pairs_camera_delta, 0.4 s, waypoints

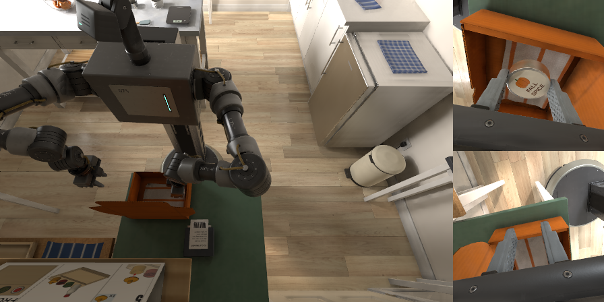R -510 119 840, 0 46 89, 0 -89 46, 34. L -216 168 904, -25 44 86, 0 89 -45, 54. Base. Camera 994, 0 -46 -89

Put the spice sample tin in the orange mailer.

R: position x=+0 y=+0 z=+0 | L: position x=-39 y=+33 z=+52 rotation rx=-0.1 ry=-0.2 rz=+0.3 grip=-10 | base forward=+0 left=+0 turn_left=+0.0
